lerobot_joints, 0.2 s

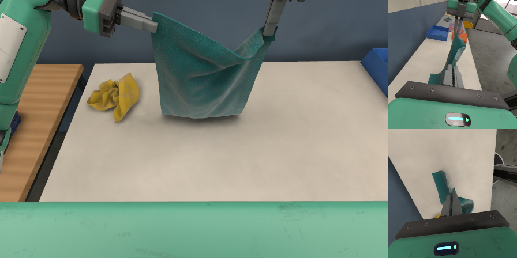R joints 114 40 -90 104 -68 100 -24, 532 -164 440, -1 0 -100, -100 0 1, 4. L joints 56 41 -32 111 113 -69 -31, 538 92 443, 0 -94 -34, -100 0 0, 3. Torso joints 688. Base. Head 0 57. Camera 126 0 665, 54 0 -84, 0 -100 0
{"right_j1.pos": 113.7, "right_j2.pos": 39.6, "right_j3.pos": -89.9, "right_j4.pos": 103.8, "right_j5.pos": -68.1, "right_j6.pos": 100.1, "right_j7.pos": -23.7, "right_grip.pos": 4, "left_j1.pos": 55.6, "left_j2.pos": 40.7, "left_j3.pos": -31.7, "left_j4.pos": 111.3, "left_j5.pos": 112.8, "left_j6.pos": -68.9, "left_j7.pos": -31.4, "left_grip.pos": 3, "t1.pos": 688.4, "forward.pos": 0.0, "left.pos": 0.0, "turn_left.pos": 0.0, "pan.pos": -0.1, "tilt.pos": 57.3}

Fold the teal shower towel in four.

{"right_j1.pos": 113.8, "right_j2.pos": 39.5, "right_j3.pos": -89.9, "right_j4.pos": 103.7, "right_j5.pos": -68.1, "right_j6.pos": 100.1, "right_j7.pos": -23.1, "right_grip.pos": 0, "left_j1.pos": 55.6, "left_j2.pos": 40.7, "left_j3.pos": -31.7, "left_j4.pos": 111.4, "left_j5.pos": 112.8, "left_j6.pos": -68.9, "left_j7.pos": -31.4, "left_grip.pos": 5, "t1.pos": 688.5, "forward.pos": 0.0, "left.pos": -0.1, "turn_left.pos": 0.0, "pan.pos": -0.1, "tilt.pos": 57.3}
